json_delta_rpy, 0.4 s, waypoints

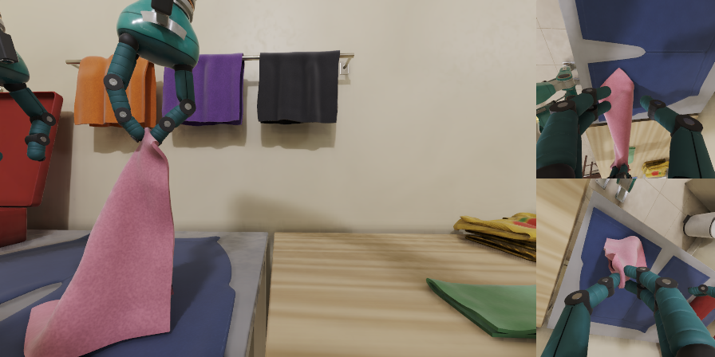R 442 184 1018, -7 16 -99, -56 81 17, 2, tips 0 -14 147, 12 5 147, -12 5 146. L 441 363 994, 16 -16 -98, 99 3 15, 40, tips 0 29 145, 12 -28 147, -12 -28 146. Base. Head 6 0. Camera 182 9 959, 100 10 0, 10 -100 0

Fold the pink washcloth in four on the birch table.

{"right": {"position": {"x": 10.9, "y": -21.4, "z": 28.2}, "rotation": {"roll": -3.7, "pitch": -3.6, "yaw": -3.2}, "grip": 0.00, "thumb": {"thumb_x": 0.0, "thumb_y": 19.7, "thumb_z": -8.9}, "index": {"index_x": 0.0, "index_y": -13.8, "index_z": -6.5}, "middle": {"middle_x": 0.0, "middle_y": -11.6, "middle_z": -5.3}}, "left": {"position": {"x": 0.0, "y": -0.1, "z": 0.1}, "thumb": {"thumb_x": 0.0, "thumb_y": 0.1, "thumb_z": 0.0}, "index": {"index_x": 0.0, "index_y": -0.1, "index_z": -0.1}, "middle": {"middle_x": 0.0, "middle_y": 0.2, "middle_z": -0.1}}}
